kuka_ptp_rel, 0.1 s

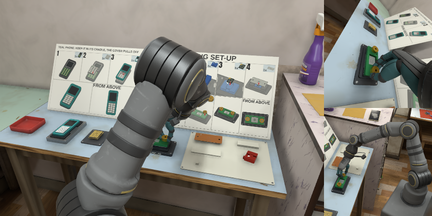R joints 35 29 42 104 23 46 -90, 471 110 44, -1 0 -100, 22 98 0, 17, tips 12 24 105, 20 52 106, 5 54 105. Torso joints 428. Base. Camera -111 -244 504, 75 47 -46, 53 -85 -1

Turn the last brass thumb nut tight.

PTP_REL {A1 -2.70, A2 -3.65, A3 -1.90, A4 3.75, A5 1.42, A6 -6.58, A7 8.98}
GRIP(2.3)
